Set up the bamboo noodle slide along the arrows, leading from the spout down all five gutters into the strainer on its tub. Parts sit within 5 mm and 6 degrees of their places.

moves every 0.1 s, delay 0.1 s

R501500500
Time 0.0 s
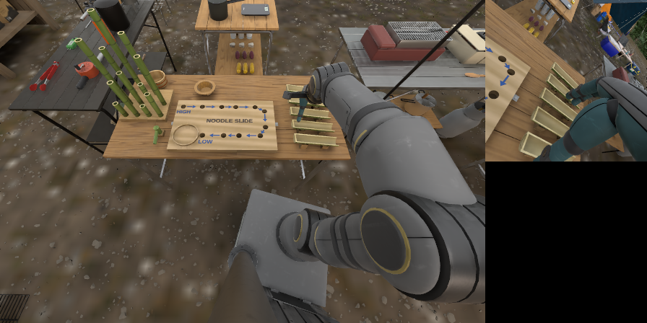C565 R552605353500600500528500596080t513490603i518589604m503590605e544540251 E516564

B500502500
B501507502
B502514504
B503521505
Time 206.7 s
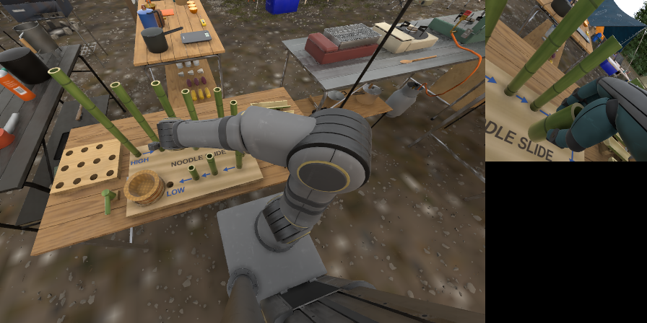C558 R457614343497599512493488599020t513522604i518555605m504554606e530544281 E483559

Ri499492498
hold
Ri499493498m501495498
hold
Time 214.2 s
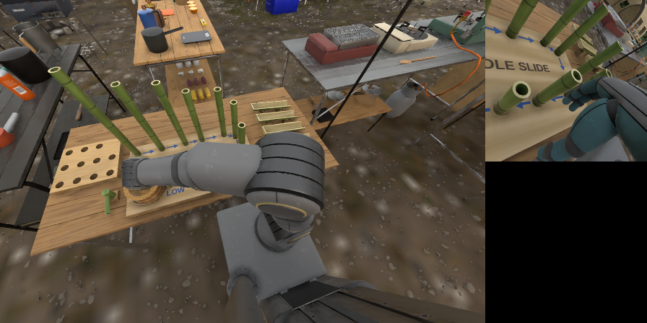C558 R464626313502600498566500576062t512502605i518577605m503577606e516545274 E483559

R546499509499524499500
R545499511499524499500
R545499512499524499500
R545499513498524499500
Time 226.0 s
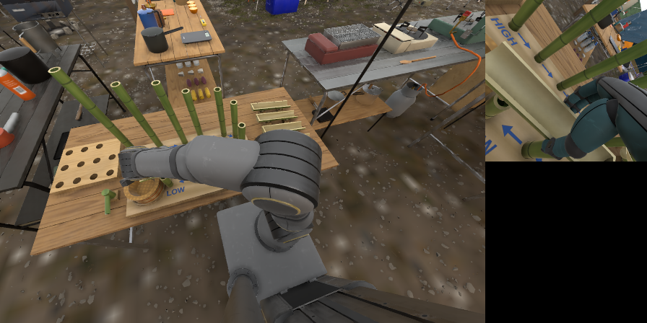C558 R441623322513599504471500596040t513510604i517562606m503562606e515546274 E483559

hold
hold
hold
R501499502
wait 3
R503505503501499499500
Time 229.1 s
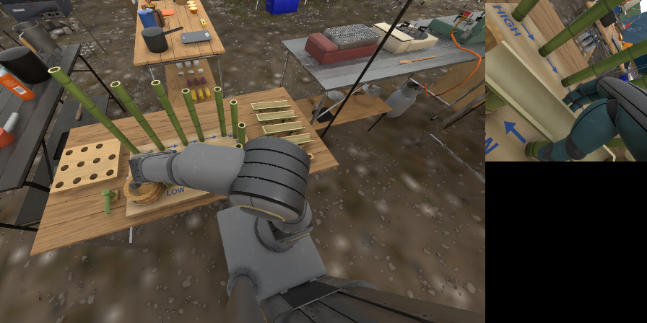C558 R442631324515599505470500595058t512502604i519572606m503573606e511547272 E483559

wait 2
R501490500
R502480501500501500500
R504475501500506500500
R507476502500511500500t500499500i500502500m500502500
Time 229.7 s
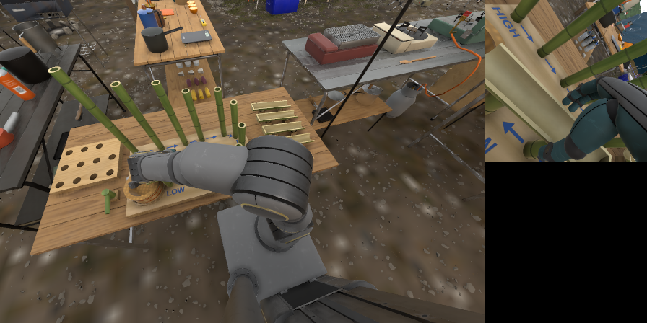C558 R443628324515599505470500596060t512503604i518575605m503575606e512547273 E483559

R512479503500517500500
R518481505500521500500
R523484507500524500500
R527486508500525500500
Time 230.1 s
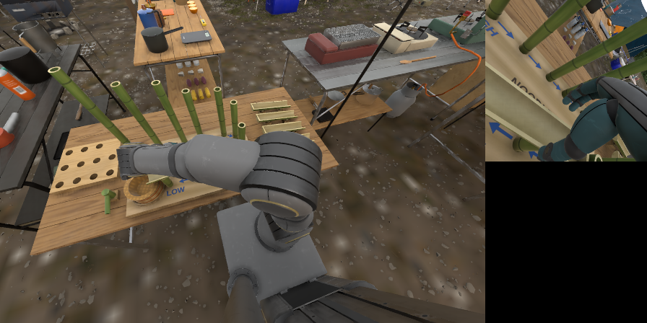C558 R446621324515599503487499599062t512502604i518577606m503577606e515546274 E483559

R530489509500525500500
R532491509500524500500
R534493510500524500500
R535494510500524500500
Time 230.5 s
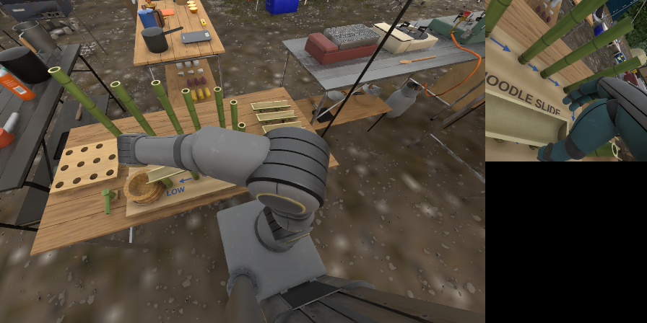C558 R455617327515599498516500599063t512502604i518577606m503577606e517545275 E483559

R536495511500525500500
R537496511500525500500
R538496512500525500500
R539496512500524500500
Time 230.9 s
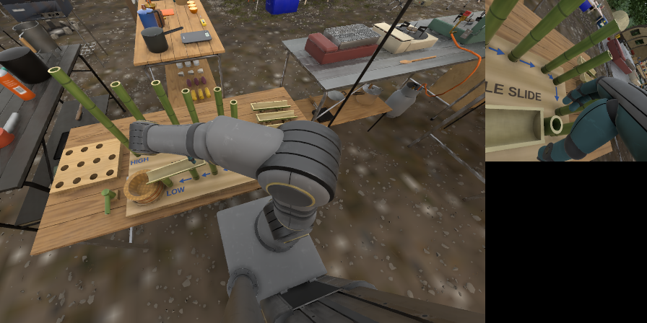C558 R466615329513599495540500592063t512502604i518577606m503577606e520545277 E483559

R540496513500524499500
R540496513500524499500
R540496513500525500500
R540496513500525500500
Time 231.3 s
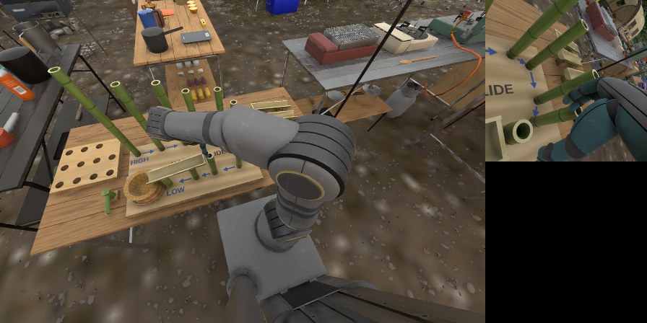C558 R480614334511599491567499574063t512502604i518577606m503577606e524544279 E483559

R541497513500525500500
R541498514499524500500
R541499514500524500500
R540499514500524500500
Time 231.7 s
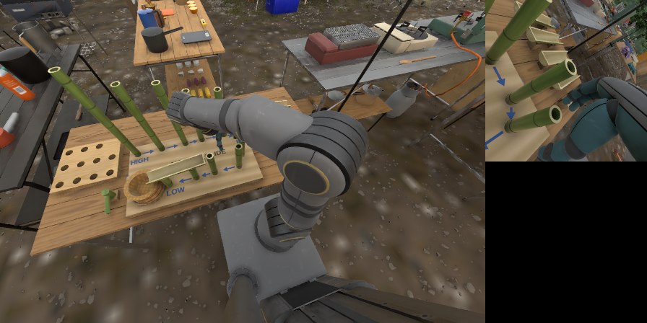C558 R494612338507599488586500551063t512502604i518577606m503577606e528544280 E483559

R540500514500525499500
R540502515500525500500
R540504515500524500500
R539505515500524500500
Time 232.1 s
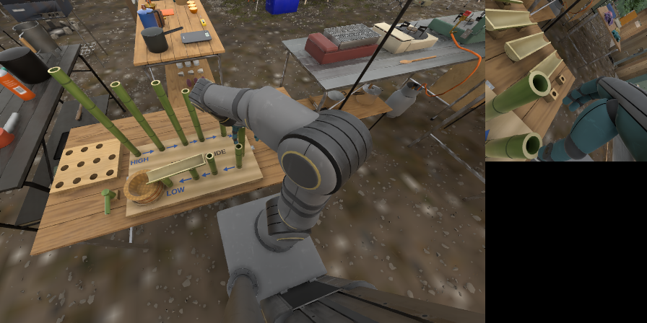C558 R507613342504599486597500524063t512502604i518577606m503577606e527544281 E483559

R538507515500524499500e476503505
R538509516500524499500e468505507
R537510517501524500500e463508512
R536510517501525500500e464512518
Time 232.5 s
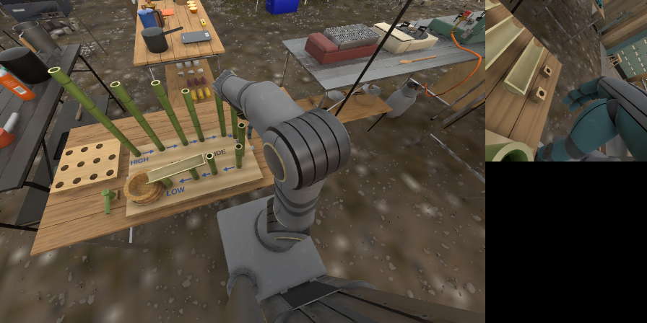C558 R520615347500599485600500496063t512502604i518577606m503577606e521545283 E483559

R535511517501525500500
R535511517500524500500
R534512517500524500500
R533513517500524500500
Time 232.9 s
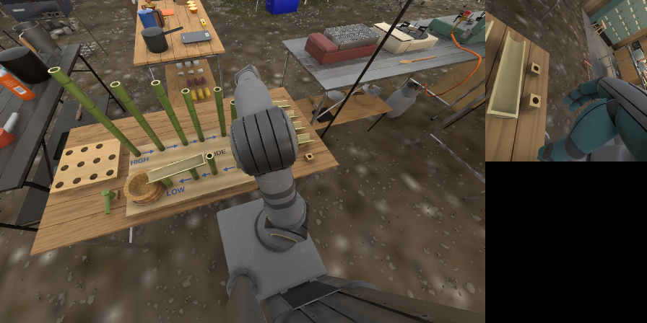C558 R531618352496599486596500470063t512502604i518577606m503577606e509550290 E483559

R531514517500524500500
R530514517500524500500
R529514517500524500500
R529515516501524499500
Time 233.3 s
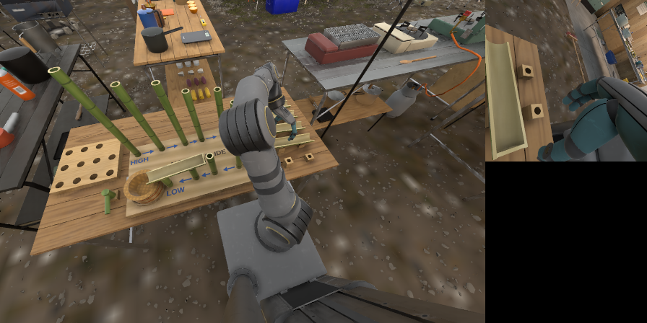C558 R543623358491599488581500442063t512502604i518577606m503577606e505557304 E483559

R527516516501524499500
R526516515501524500500
R523517514500525500500
R521518513500524500500
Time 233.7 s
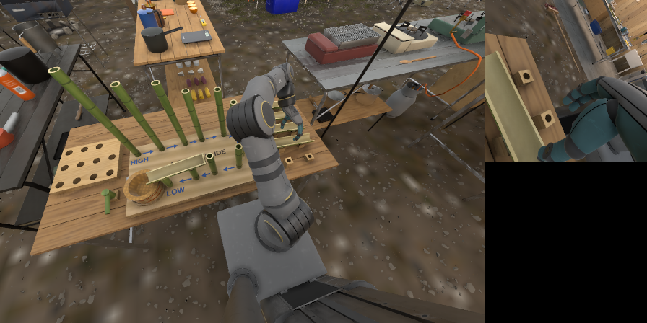C558 R551628363490599491564500423063t512502604i518577606m503577606e508566317 E483559

R517520510500523500500
R513520508501520500500
R508519505501515500500
R505516503501510500500
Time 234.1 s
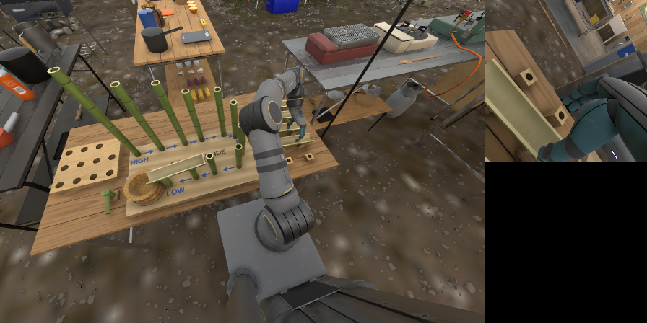C558 R558635368487599494538499407063t512502604i518577606m503577606e514574326 E483559

R502510501
R501505500500502500500
hold
hold
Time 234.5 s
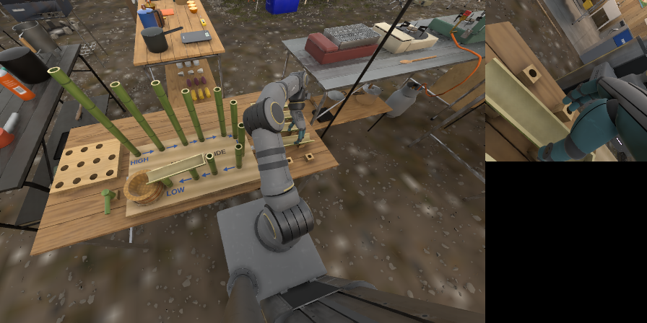C558 R559639368487599496529500404063t512502604i518577606m503577606e516576329 E483559

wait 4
R500500500
hold
hold
R499511499
R499521499
R499526499
R500523500
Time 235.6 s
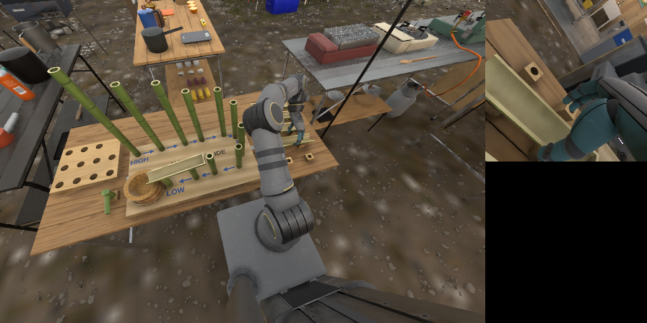C558 R559642368487599496529500404063t512502604i518577606m503577606e516577329 E483559

R500515500
R500507500
hold
Rt500503500i500498500m500497500
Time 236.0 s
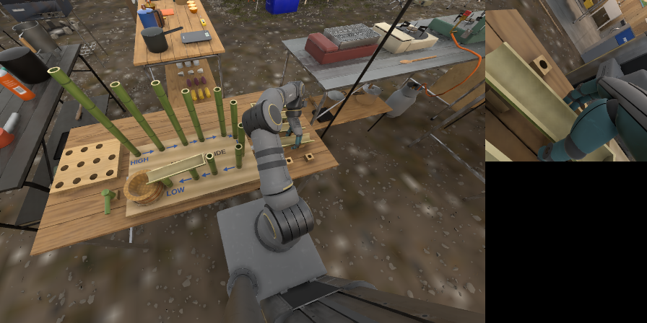C558 R559648368487599496529500404063t512502604i518577606m503577606e516580330 E483559

Rt500505500i500496500m500495500
Rt500505500i500496500
Rt500505500i500496500m500495500
Rt500505500i500496500m500495500
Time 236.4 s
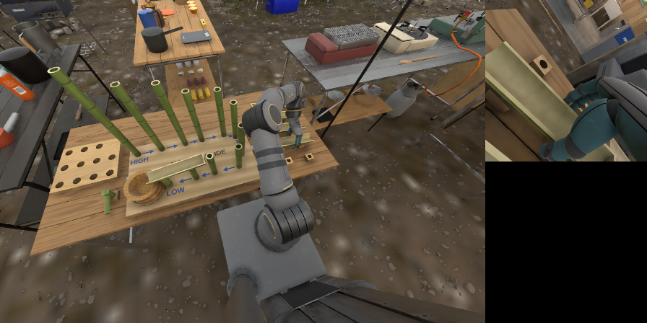C558 R559649368487599496529500404055t512505604i518574605m503573606e516580330 E483559

Rt500505500i500496500m500495500
Rt500505500i500496500m500495500
Rt500504500i500495500m500494500
Rt500499500i500495500m500494499
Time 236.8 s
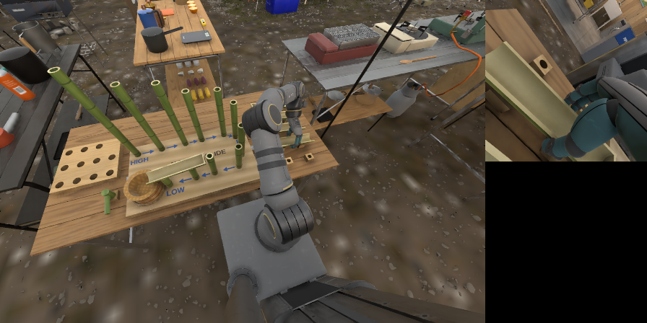C558 R559649368487599496529500404045t512511604i518569605m503567606e516580330 E483559

Ri500495500m500500499
Ri500495500
Ri500499500m500499500
Rt501508500i500496500m500496500
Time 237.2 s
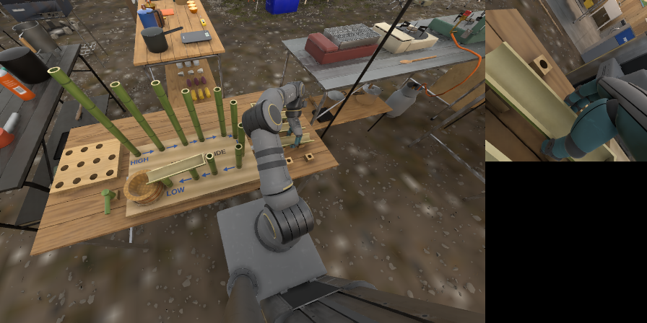C558 R559649368487599496529500404044t512509604i518565606m503566605e516580330 E483559

Rt501515498i500493498m500494499
Rt501519498i500489498m500494499
Rt501517498
Rt501517497i499488498m501493498
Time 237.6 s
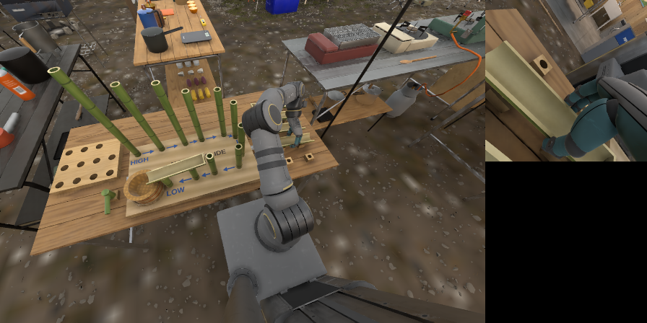C558 R559649368487599496529500404040t513512604i518564605m503564605e516580330 E483559

hold
Rm500492498
hold
hold
R500491500
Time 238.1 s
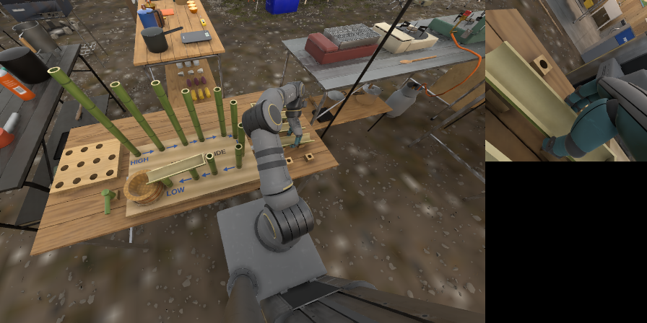C558 R559649368487599496529500404040t513511604i517564605m503564605e516580330 E483559

R500482500500499500500
R499475500500496500500
R498474499500492500500
R495475498500486500500
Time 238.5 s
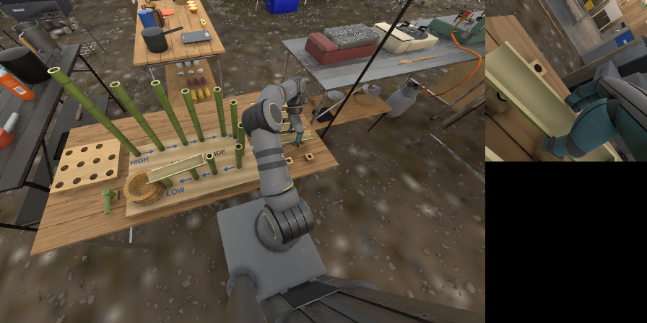C558 R558644368487599496531500405040t513511604i517564605m503564605e515578329 E483559

R492475498500481500500
R489475497500478500500
R487475496500476500500
R485475495500475500500
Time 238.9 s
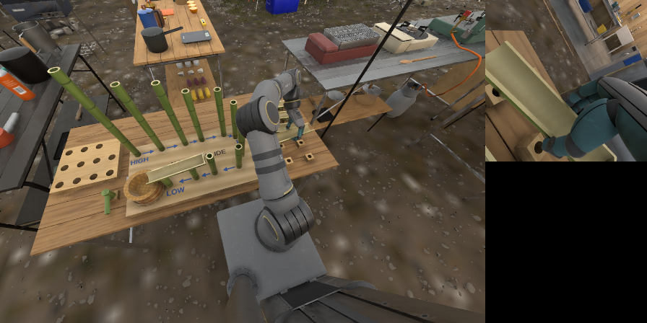C558 R556635367488599493551500414040t513511604i517563605m503564605e512572324 E483559

R483475494500475500500
R481475494500475500500
R481476493499476500500
R480476493499476500500
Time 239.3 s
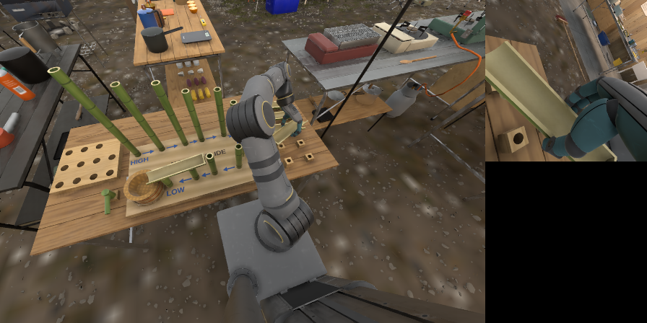C558 R551627365490599491572501430040t513511604i517563605m503564605e507564314 E483559

R480476494500476500500t500517498i500489498
R479476494500475500500
R479476493500475500500
R479477493499475500500
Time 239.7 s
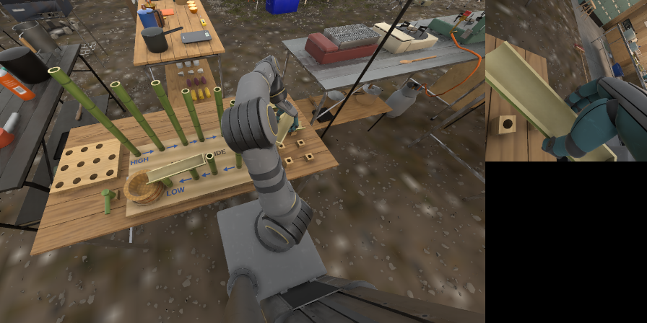C558 R543618363494599488590500457040t513511604i517563605m503564605e506556303 E483559

R479477493500475500500e511482467
R479477493500476500500
R478477492500476500500
R478478492499476500500
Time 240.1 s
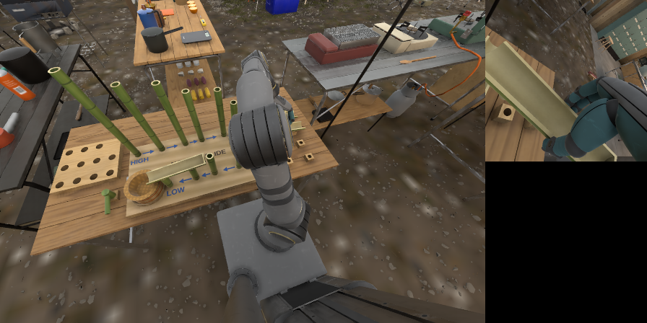C558 R536610360498599487599500485040t512511604i517563605m503564605e510550292 E483559

R478478492499475500500
R478478493500475500500
R478479493500475500500
R478479493500476500500
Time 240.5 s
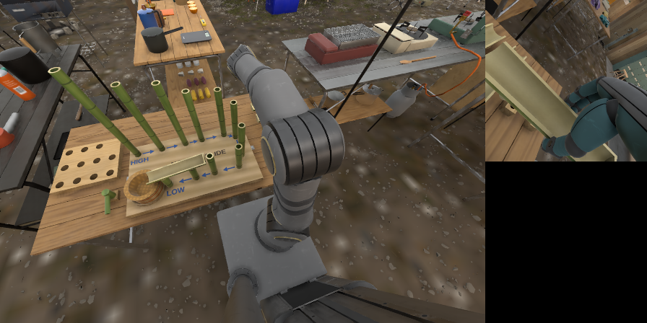C558 R528603357502599487599500515040t512511604i517563605m503564605e521545283 E483559

R477480492499476500500
R477482492500476500500
R476483493500475500500
R476485493500475500500
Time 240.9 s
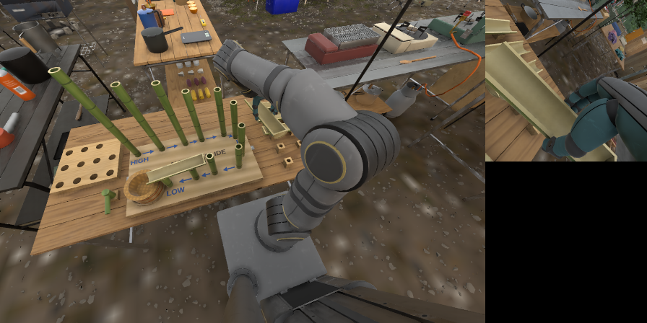C558 R520596355506599488591500542040t512511604i517563605m503564605e536544282 E483559

R475487493500475500500
R475491492500476500500
R474494491499476500500
R475497490499476500500e518505504
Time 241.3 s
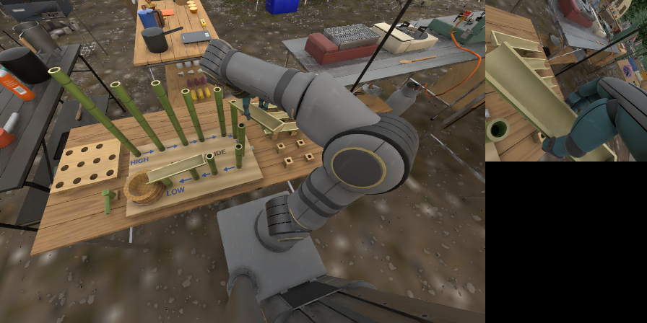C558 R512592352510599490575499567040t512511604i517563605m503564605e544545281 E483559

R476500489499475500500
R477503487500475501500
R477505486500475501500
R478507486500475501500
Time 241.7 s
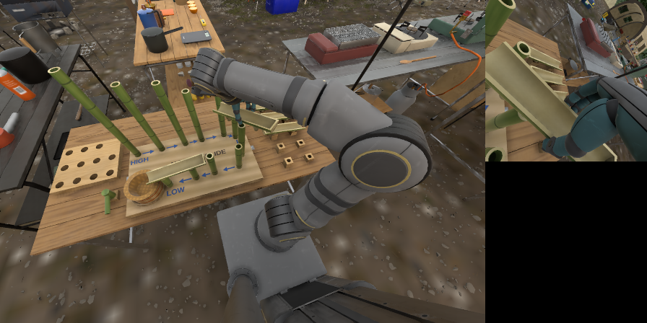C558 R504592349512599492555500584040t512511604i517563605m503564605e550547282 E483559

R478509486500476500500
R479510485500476500500e516507506
R480511485500475500500e516508508
R481512486499475500500e517509508
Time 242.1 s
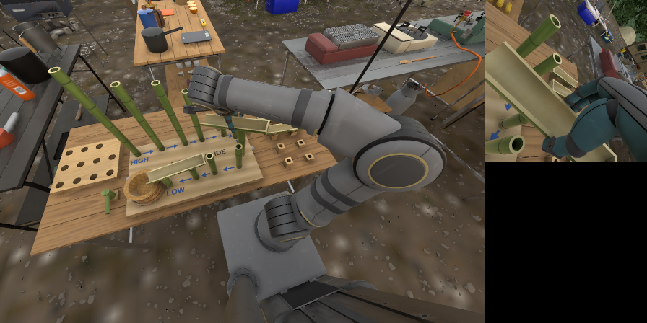C558 R496595343514599497525499597040t512511604i517563605m503564605e555549283 E483559

R482514487499475500500e516509508
R484515487499476500500
R486517488500476501500
R489517491500477501500
